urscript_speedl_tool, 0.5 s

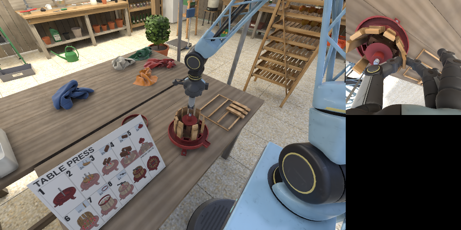R 111 546 649, 4 99 13, 23 -14 96, 2, tips 0 -13 175, 30 94 176, 0 12 178, -30 95 176. Camera 744, 1 70 72, 100 -2 0

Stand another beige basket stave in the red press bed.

speedl(in_tool([0.000, -0.003, 0.017, 0.00, 0.00, 0.00]), a=5)
rq_move(255)
set_thumb([0.000, 0.000, 0.000])
set_index([0.000, 0.000, 0.000])
set_middle([0.000, 0.000, 0.000])
set_ring([0.000, 0.000, 0.000])
